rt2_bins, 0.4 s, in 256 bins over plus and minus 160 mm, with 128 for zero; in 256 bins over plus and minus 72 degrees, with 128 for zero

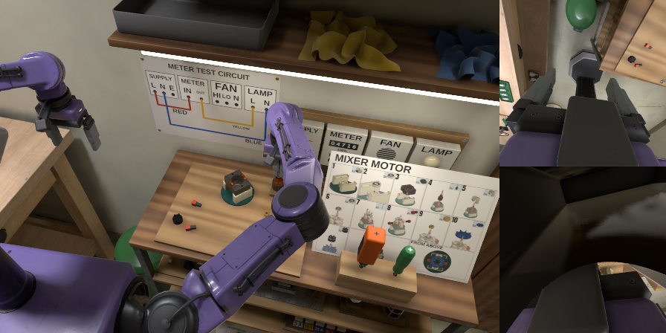R 605 -380 116, 0 0 -100, -11 -99 0, 7. L 465 135 294, 0 0 -100, 0 -100 0, 94. Base. Camera -128 -403 947, 66 10 -74, 16 -99 0

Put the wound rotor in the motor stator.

0 127 137 166 128 128 128 255 128 128 128 128 128 128 0 128 128 128
